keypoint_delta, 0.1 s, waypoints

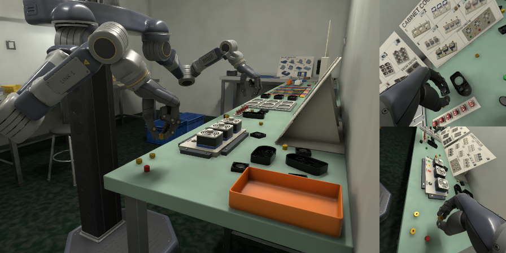R -70 183 617, -1 100 0, 86 1 50, 7, tips 15 35 124, 23 57 125, 6 57 125, -10 43 56, -22 41 51. L 275 168 1209, 1 100 0, -88 0 47, 23, tips 15 -28 124, 24 -66 126, 6 -66 126, -10 -40 66, -21 -39 59. Base. Camera 267, 0 26 97, 100 0 0

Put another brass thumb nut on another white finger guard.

R551495529510501500493500500t501514496i499493498m500494498r500500500l500501500 L500500500503500497496500503t502499500i500500500m500500500r500500500l500500500 B500500500
